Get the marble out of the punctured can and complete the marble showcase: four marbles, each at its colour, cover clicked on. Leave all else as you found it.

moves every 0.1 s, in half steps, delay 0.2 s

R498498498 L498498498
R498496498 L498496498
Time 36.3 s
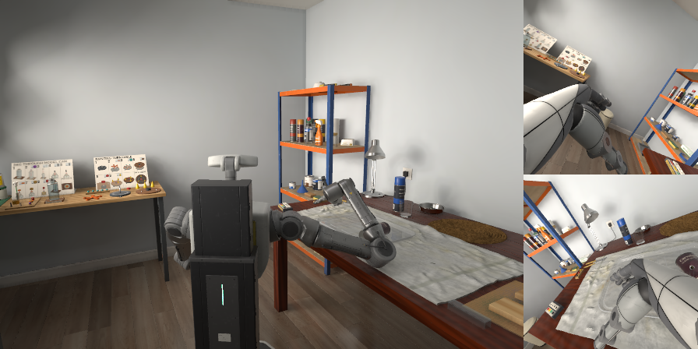C511 R581616676457550575589508545104t509490633i525612635m507613635r489613631e617643570 L440614715560536571570520431104t509510633i525388635m507387635r489387631e397683656

R498490498e500492500 L498492498e500494500
R498482498e500484500 L498484498e500486498
R498474498e500476500 L498474498e499478496
R498466498e500470500 L497468496e500470498
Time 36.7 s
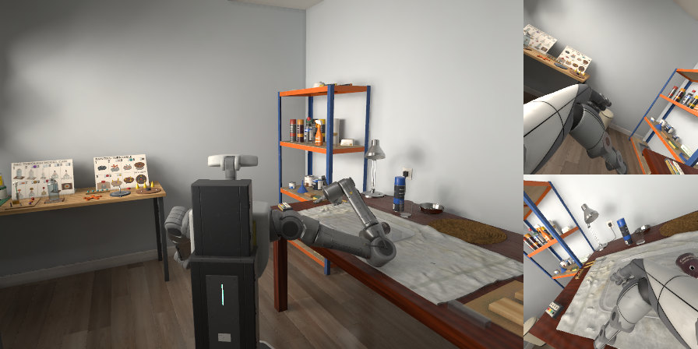C511 R581614676457550575589508545104t509490633i525612635m507613635r489613631e617641571 L440612715560536571570520431104t509510633i525388635m507387635r489387631e397682656

R498460498e500464500 L498462498e500464498
R497454496e500458502 L498454498e500458502
R497446496e503452504 L498448498e503452507
R498446498e503450504 L499448496e503452507
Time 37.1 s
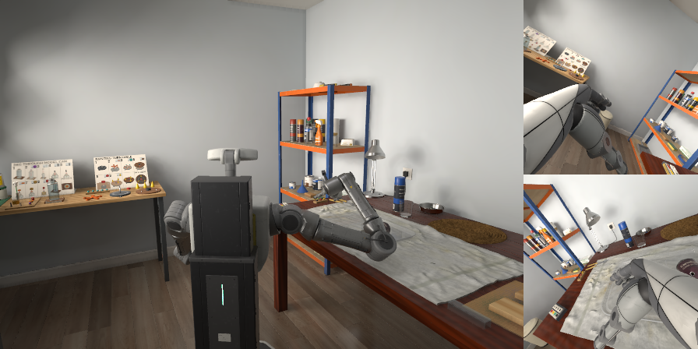C511 R581607676457550575589508545104t509490633i525612635m507613635r489613631e617634571 L440604715560536571570520431104t509510633i525388635m507387635r489387631e397674656

R500450498e502452502 L500450498e503454504
R500452498e500454500 L498452498e500454502
R498454498e500456502 L498454498e500456500
R498454498e500458502 L498456498e500458498
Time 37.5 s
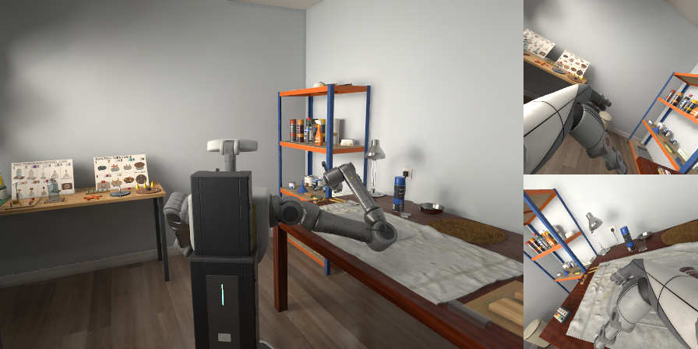C511 R581596676457550575589508545104t509490633i525612635m507613635r489613631e618623571 L440594715560536571570520431104t509510633i525388635m507387635r489387631e398663658

R498456498e500458500 L498456498e500458498
R498458498e500460500 L498458498e499460496
R498456498e500458500 L498456498e500458498
R497452496e500456502 L498454498e500456500
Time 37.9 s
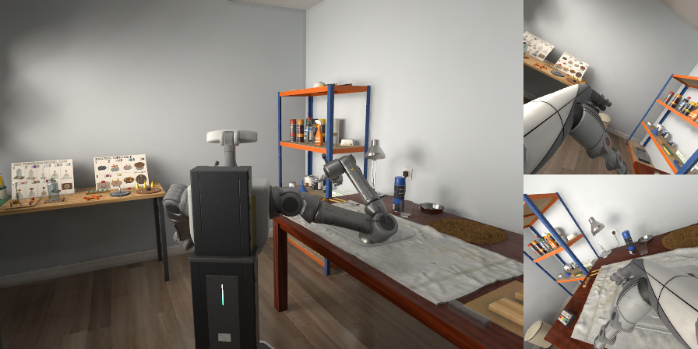C511 R581587676457550575589508545104t509490633i525612635m507613635r489613631e618614571 L440585715560536571570520431104t509510633i525388635m507387635r489387631e398654657

R497454496e500456500 L497454496e500456500
R498454498e500456502 L497454496e500456500
R498456498e500458502 L498456498e500458498
R498456498e500458500 L498458498e499460496
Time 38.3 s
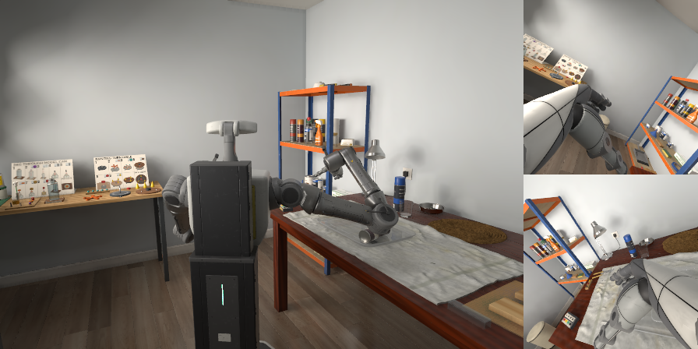C511 R581577676457550575589508545104t509490633i525612635m507613635r489613631e618605571 L440575715560536571570520431104t509510633i525388635m507387635r489387631e398645658

R498454498e500456500 L498456498e500458498
R498450498e500454502 L497452496e500454502
R497454496e500456502 L498454498e500456500
R497454496e500458500 L498456498e500458500
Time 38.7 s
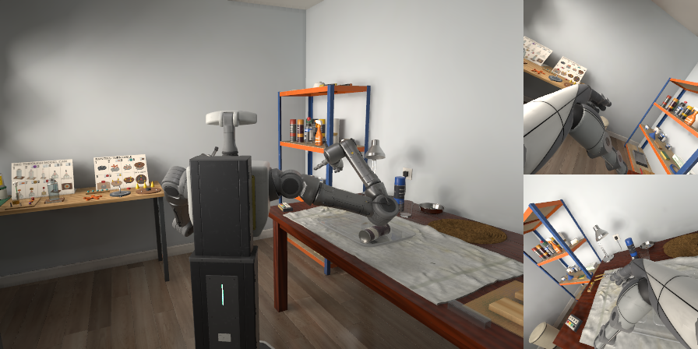C511 R581568676457550575589508545104t509490633i525612635m507613635r489613631e618595571 L440566715560536571570520431104t509510633i525388635m507387635r489387631e398636658

R498456498e500458500 L498458498e500460498
R498456498e500458502 L497456496e500458500
R498458498e500460500 L497458496e500460498
R497456496e500460500 L498458498e500460498
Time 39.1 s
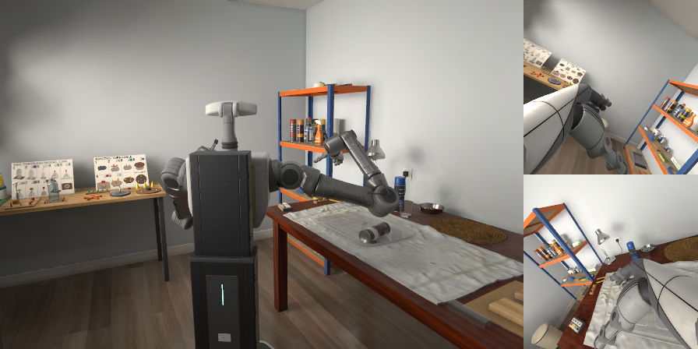C511 R581559676457550575589508545104t509490633i525612635m507613635r489613631e618586571 L440557715560536571570520431104t509510633i525388635m507387635r489387631e398627658

R497456496e500458500 L498458498e500460498
R498454498e500456502 L498454498e500456502
R498456498e500458502 L497456496e500458500
R498458498e500460500 L498458498e500460498
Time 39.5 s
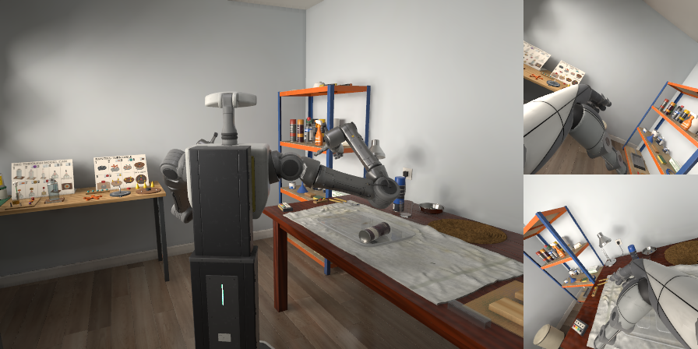C511 R581550676457550575589508545104t509490633i525612635m507613635r489613631e618577571 L440548715560536571570520431104t509510633i525388635m507387635r489387631e398618658

R497456496e500458500 L498458498e500460498
R497454496e500458502 L498456498e500458500
R498456498e500460502 L497456496e500460500
R498458498e500460500 L497458496e500460498
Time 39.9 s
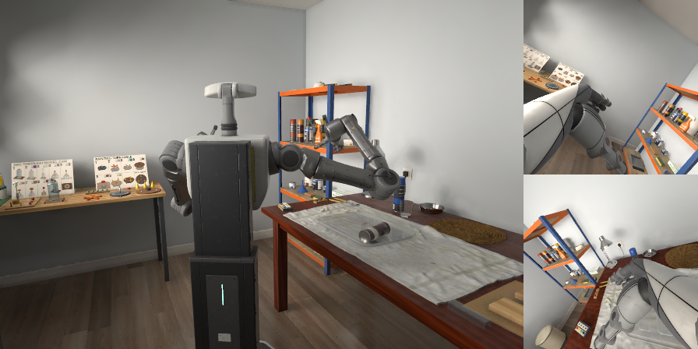C511 R581541676457550575589508545104t509490633i525612635m507613635r489613631e618569571 L440539715560536571570520431104t509510633i525388635m507387635r489387631e398609657

R498462498e498464498 L498464498e498464492
R497470496e497470496 L498470498e495470487
R495478497e498478498 L497478496e497478493
R495484497e500486502 L497486496e498488498
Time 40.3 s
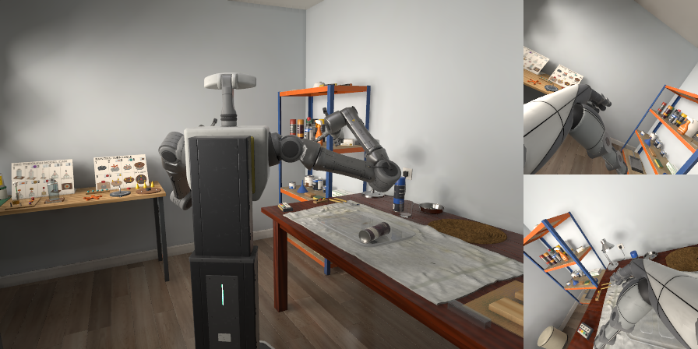C511 R581534676457550575589508545104t509490633i525612635m507613635r489613631e617561570 L440532715560536571569520431104t509510633i525388635m507387635r489387631e397601656

hold
hold
hold
hold
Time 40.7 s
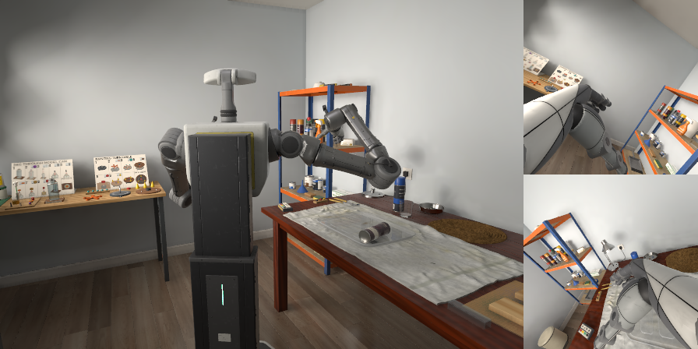C511 R581533676457550575589508545104t509490633i525612635m507613635r489613631e617559570 L441531715560536571570520431104t509510633i525388635m507387635r489387631e397600656

hold
Li498500500m499509500r500503500
Li496500500m499532493r499526500
Li493500500m499556471r499558481
Li494500500m501549453r500561454
Lm503527457r501535447
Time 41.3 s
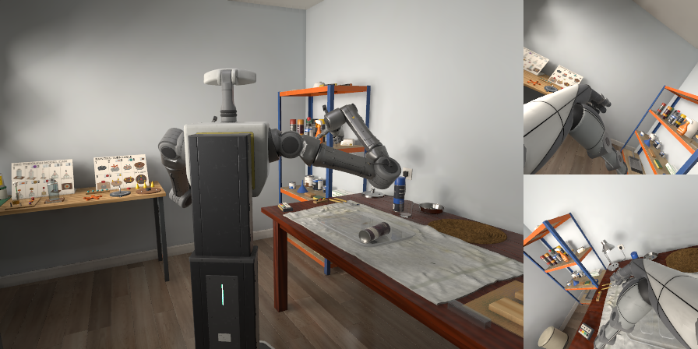C511 R581532676457550575589508545104t509490633i525612635m507613635r489613631e617559570 L440530715560536571570520431094t509510633i522387635m505413631r488407632e397600656

Lm502508480r501510467
Lm500502493r501502488
Lm500501496r501500493
hold
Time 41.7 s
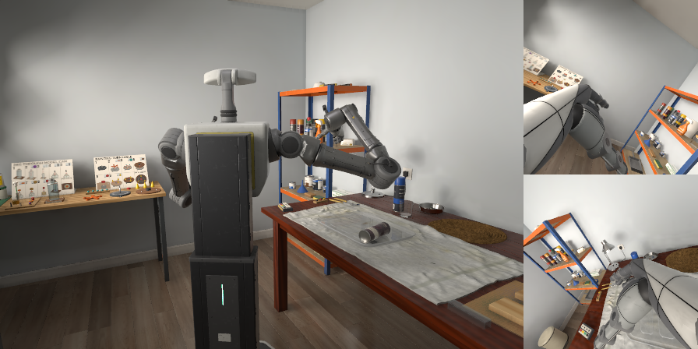C511 R581532676457550575589508545104t509490633i525612635m507613635r489613631e617559570 L440530715560536571570520431074t509510633i517388634m507453584r489457577e397600656

Lm500500498
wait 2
L498496498
L498492500505500503500
L501488506510502508500
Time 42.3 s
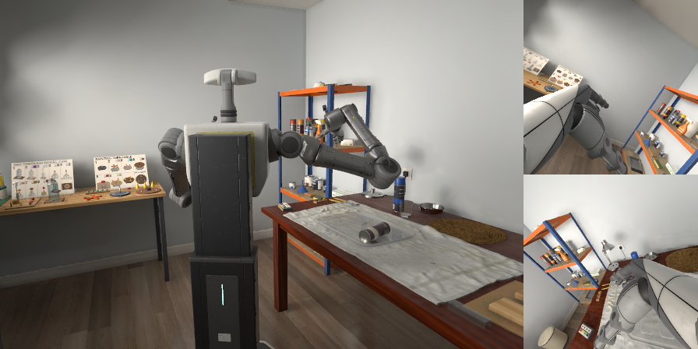C511 R581532676457550575589508545104t509490633i525612635m507613635r489613631e617559570 L440530715560536571570520431074t509510633i517388634m507453580r489456571e397599656

L504482509515502513500
L507474513520504519500
L513468516527506523500
L518466519532506528500
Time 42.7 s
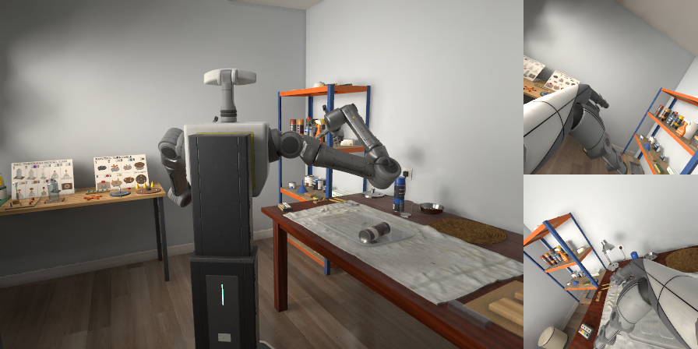C511 R581532676457550575589508545104t509490633i525612635m507613635r489613631e617559571 L441528717558535573567530432074t509510633i517388634m507453580r489456571e393598657

L524466518535508536500
L530466517541510543500
L536470516544512549500
L543478512547514554500
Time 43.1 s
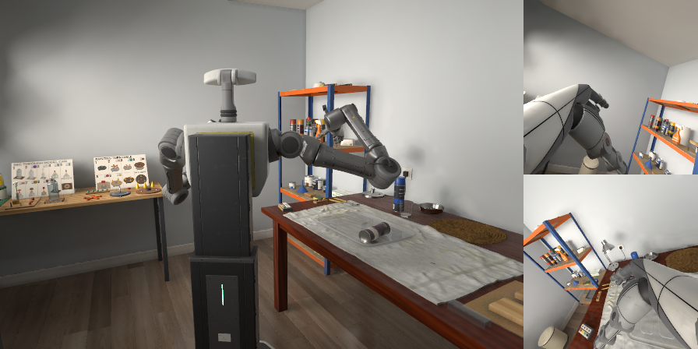C511 R581532676457550575589508545104t509490633i525612635m507613635r489613631e617559570 L446521721554531578553560440074t509510633i517388634m507453580r489456571e383594658

L549490509551516562500e426462498
L554510506552518567500e422456495
L553532502549522574500
L551556498548526580500
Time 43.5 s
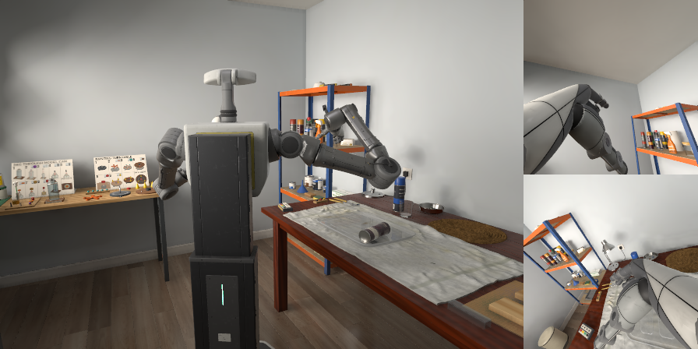C511 R581532676457550575589508545104t509490633i525612635m507613635r489613631e617559570 L456517724550525583516592463074t509510633i517388634m507453580r489456571e369586659

L542582496547528585500
L527610495543532587500
L507634493538534590500
L480656490530536592500
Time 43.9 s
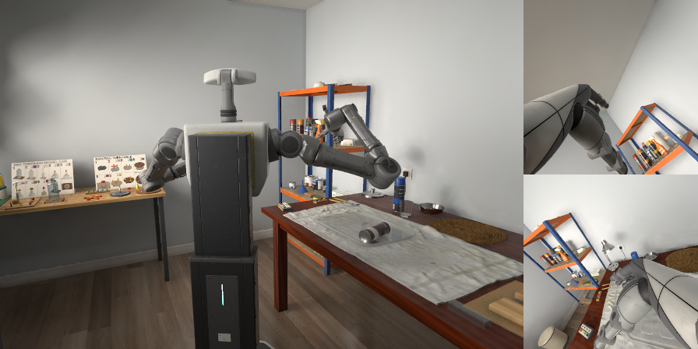C511 R581532676457550575589508545104t509490633i525612635m507613635r489613631e617559570 L466531724549524583457590499074t509510633i517388634m507453580r489456571e353575656

L449672487522540594500
L413684482514542593500e434422472
L377688475506542593500e441426469
L343692465495542591500e445422466
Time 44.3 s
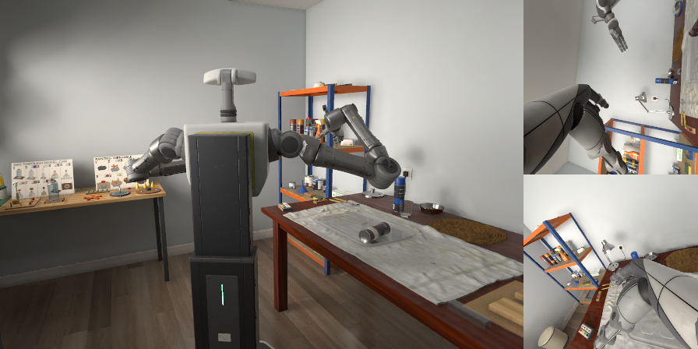C511 R581532676457550575589508545104t509490633i525612635m507613635r489613631e617560570 L461565722549539577415542533074t509510633i517388634m507453580r489456571e339561650

L311682451484542587500e451418467
L281668430473540581500e457418466
L260646408463538574500e460418461
R500498498 L254616388457532563500e469422465
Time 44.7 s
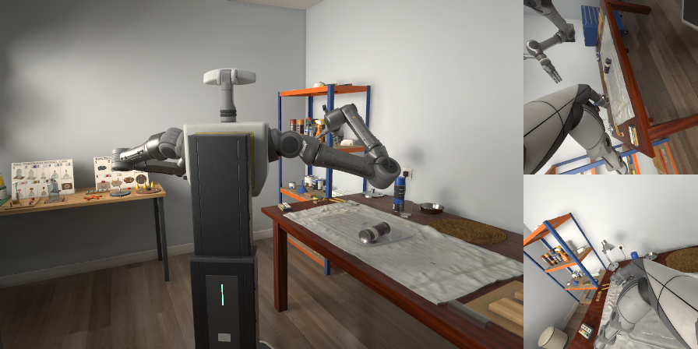C511 R581532676457550575589508545104t509490633i525612635m507613635r489613631e617560570 L426605714537569562420490559074t509510633i517388634m507453580r489456571e327546641

L267582378453526550500e475432466
L293550377452520538500e482442469
L322524381457514529500e484454469
L351508392462510524500e488464472
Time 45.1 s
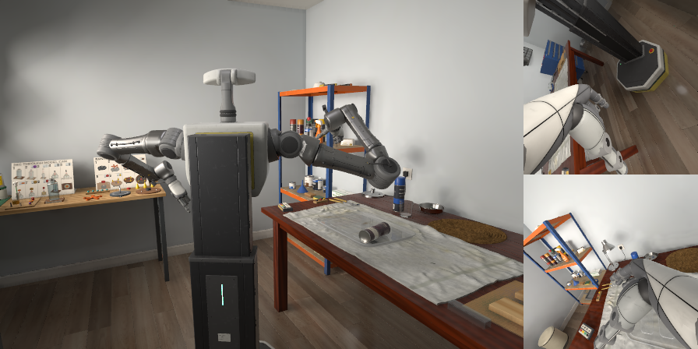C511 R580532676457550575589508545104t509490633i525612635m507613635r489613631e617559570 L376629690515593533442481579074t509510633i517388634m507453580r489456571e321531632

L380498405467506517500e492472477
L408490422474504511500e495478485
L436490441479502508500
L460492461487502505500
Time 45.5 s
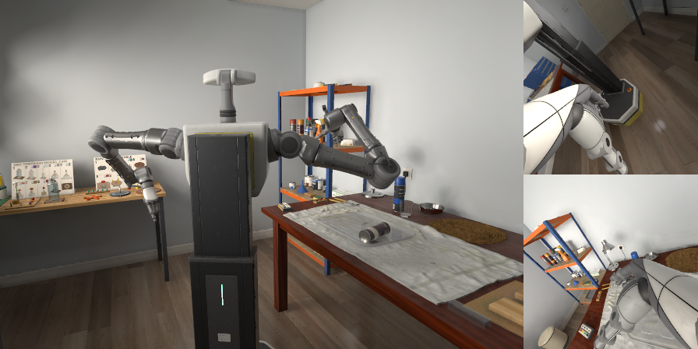C511 R580532676457550575589508545104t509490633i525612635m507613635r489613631e617559571 L346630668503600508449495586074t509510633i517388634m507453580r489456571e318524626

L482496479
L495498493
L500498498498500502500
hold
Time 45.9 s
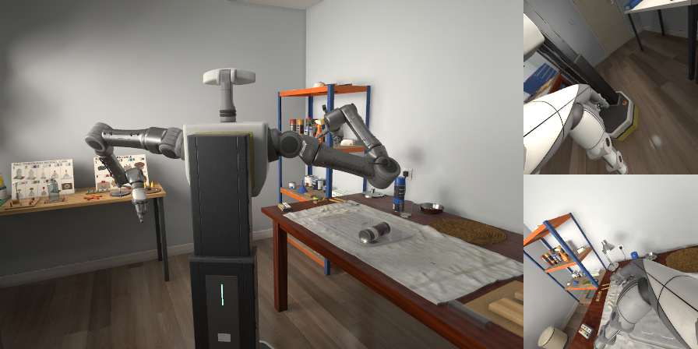C511 R580532676457550575589508545104t509490633i525612635m507613635r489613631e617559570 L338629661501600501450500587074t509510633i517388634m507453580r489456571e318523624

hold
hold
hold
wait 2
R498500498
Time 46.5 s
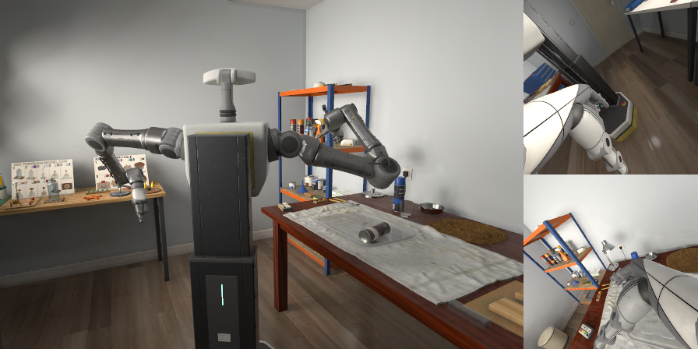C511 R580532676457550575589508545104t509490633i525612635m507613635r489613631e617559570 L338629661500600500450500587074t509510633i517388634m507453580r489456571e318523625

R489504498499496504500
R478510500498490509500
R466516502496484513500
R452522503496478519500e495516507
R439524502495474525500e494520509
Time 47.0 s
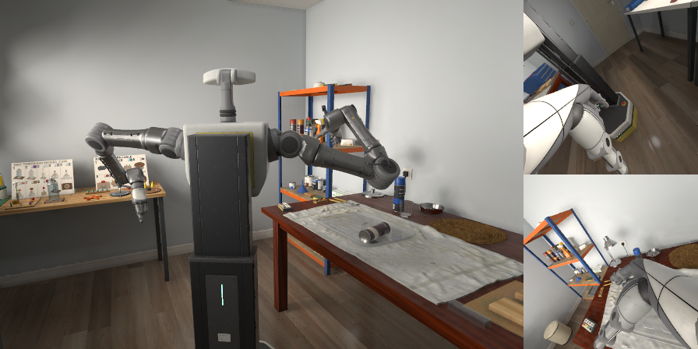C511 R576534677450549571585514551104t509490633i525612635m507613635r489613631e617561572 L338629661500600500450500587074t509510633i517388634m507453580r489456571e318523625

R428524498494470530500e490526514
R417520494493466536500e487532519
R409516491492462544500e485534519
R402506488492460552500e484538521
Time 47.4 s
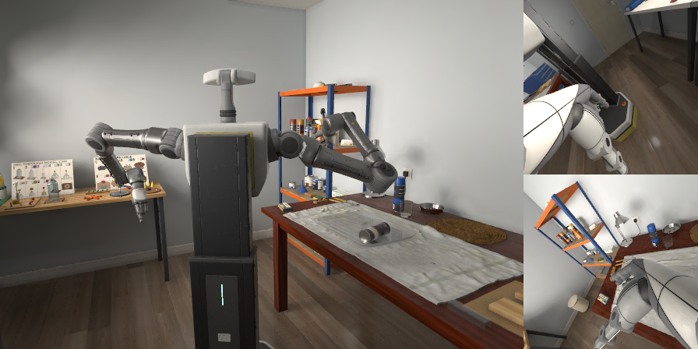C511 R560539677427538556568532566104t509490633i525612635m507613635r489613631e615566574 L338629661500600500450500587074t509510633i517388634m507453580r489456571e318523625

R402494486491458559500e481542526
R407482483488458565500e475546531
R416470486486460574500e472550532
R429458491483462581500e468552535
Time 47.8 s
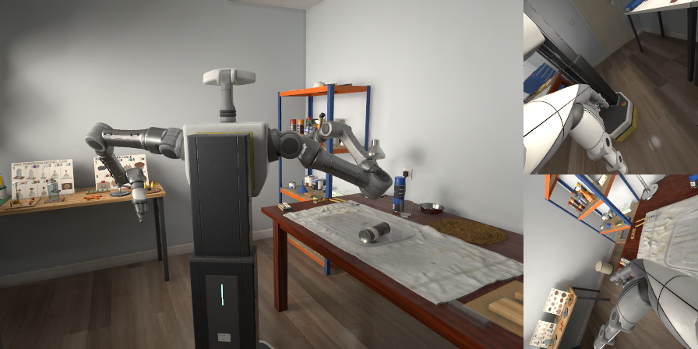C511 R538537674405506530527558577104t509490633i525612635m507613635r489613631e611574579 L338629661500600500450500587074t509510633i517388634m507453580r489456571e318523625

R445450500480464585500e464552537
R462450515475468590500e461554540
R479458537465474592500e455554543
R491476561455478592500e451554544
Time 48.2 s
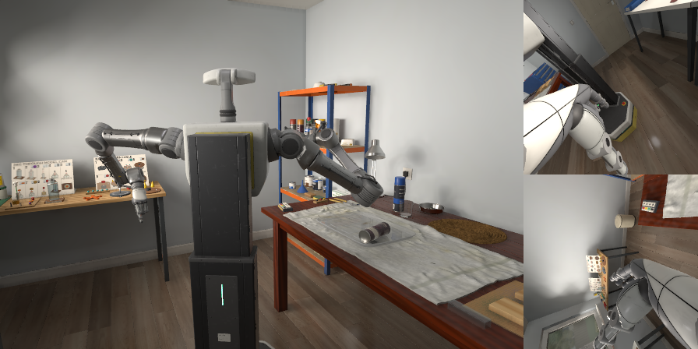C511 R526525674413451509469567567104t509490633i525612635m507613635r489613631e605584587 L338629661500600500450500587074t509510633i517388634m507453580r489456571e318523625

R496500584446480592500e448552547
R490536608435484586500e444550547
R473574625424484580500e442546548
R448614630414484572500e438542549
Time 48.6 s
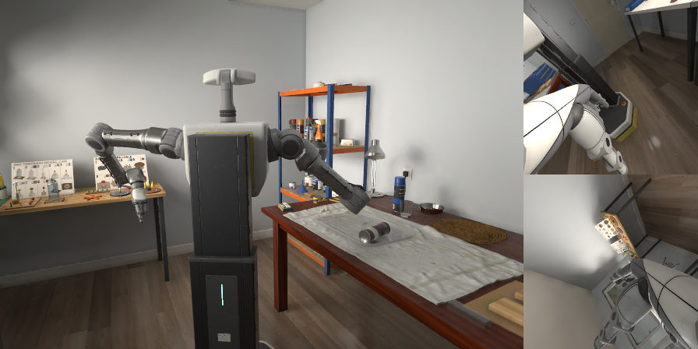C511 R526523691457413525421550537104t509490633i525612635m507613635r489613631e594595597 L338629661500600500450500587074t509510633i517388634m507453580r489456571e318523625

R416654624405482559500e438536547
R385686610397478546500e438530549
R364704587392476533500e443520556
R358708564390474523500e452508560
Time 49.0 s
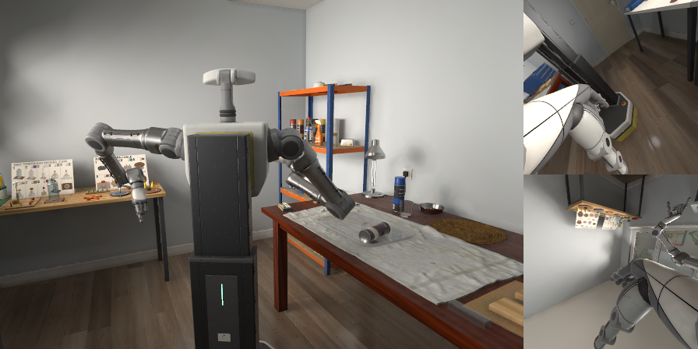C511 R511554720487434574402520501104t509490633i525612635m507613635r489613631e581603607 L338629661500600500450500587074t509510633i517388634m507453580r489456571e318522625

R368700544389476515500e462494568
R391682525391476507500e470478575
R419656514392480500500e479466581
R441624499394480498500e484454587
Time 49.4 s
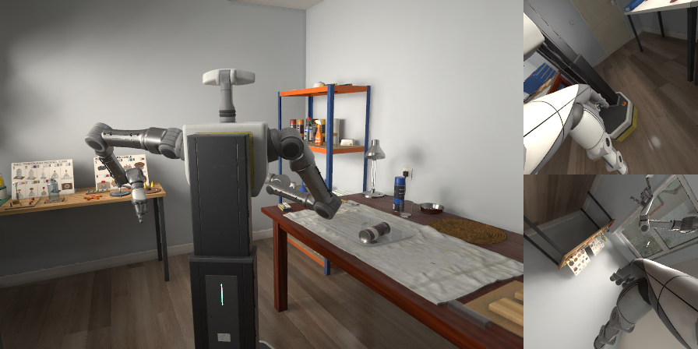C511 R483598733478500598402497478104t509490633i525612635m507613635r489613631e571604619 L338629661500600500450500587074t509510633i517388634m507453580r489456571e318522624

R459592490398484497500e486446588
R471560475404484496500e488438586
R478532459407482493500e487436582
R483512444411478491500
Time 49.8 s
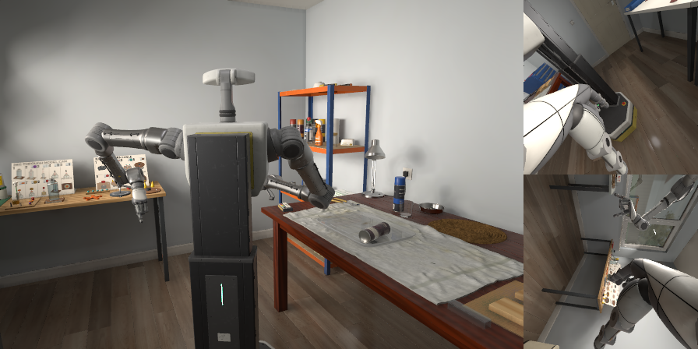C511 R472622730468563570405479475104t509490633i525612635m507613635r489613631e568595636 L338629661500600500450500587074t509510633i517388634m507453580r489456571e318522624

R491498432416476488500
R502488424421472481500e477430572
R515484422428470475500e474428568
R531484429437468469500e471430561
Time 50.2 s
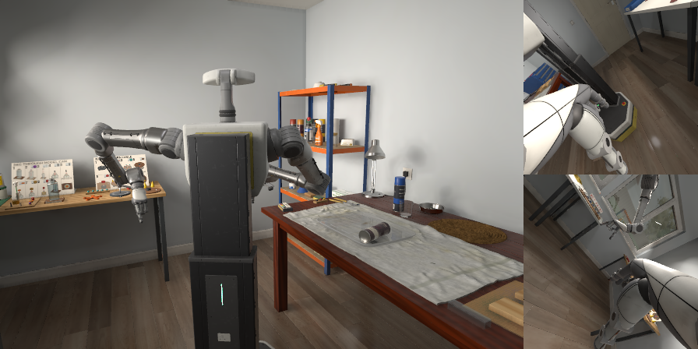C511 R470625715467593516408472474104t509490633i525612635m507613635r489613631e566582650 L338629661500600500450500587074t509510633i517388634m507453580r489456571e318522624

R543486437447468467500e469436553
R553484447455470466500e470442546
R559484458463474466500e473448540
R561482468469476467500e472452536
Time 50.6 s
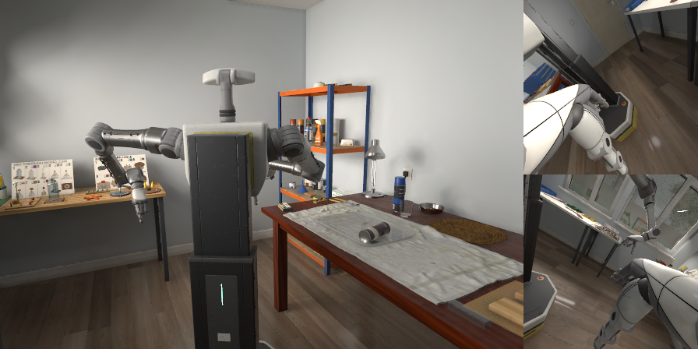C511 R478623699490596473409480463104t509490633i525612635m507613635r489613631e562569660 L338629661500600500450500587074t509510633i517388634m507453580r489456571e318522624

R561480476474478470500e473458530
R554480484477482474500e472464526
R547480489482486479500e477470521
R539482492486488482500e481476516
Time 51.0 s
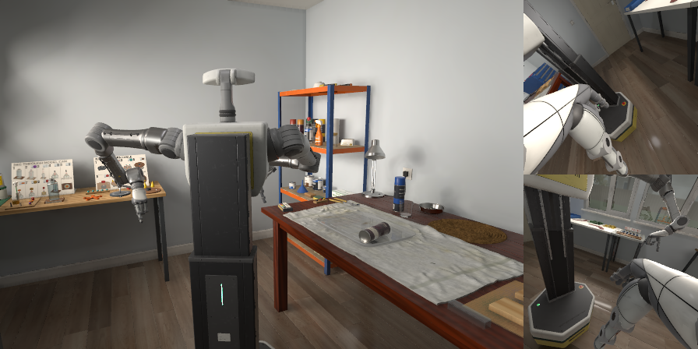C511 R491619693515588455413490452104t509490633i525612635m506613635r489613631e558560666 L338629661500600500450500587074t509510633i517388634m507453580r489456571e318522624

R531486494489490486500e482482512
R522490496492494491500
R512494498497498494500
hold
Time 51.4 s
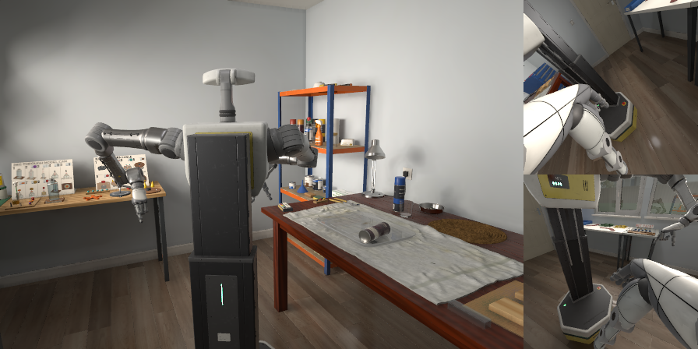C511 R498615692526582450416494447104t509490633i525612635m506613635r489613631e556556668 L338629661500600500450500587074t509510633i517388634m507453580r489456571e318522624

hold
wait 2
R501498496
R503496495
hold
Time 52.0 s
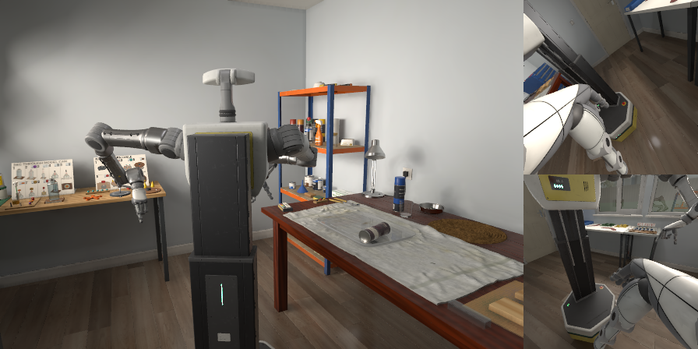C511 R498615692528582449416495447104t509490633i525612635m506613635r489613631e556556668 L338629661500600500450500587074t509510633i517388634m507453580r489456571e318522624

hold
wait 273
B501500498
B504502494
B509504487
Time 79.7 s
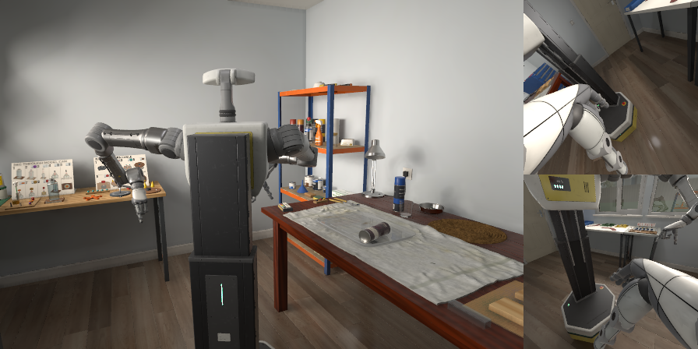C511 R499615692527582449416495447104t509490633i525612635m506613635r489613631e557555668 L338629661500600500450500587074t509510633i517388634m507453580r489456571e318522625

B515505479
B521507471
B525509464
B530510457
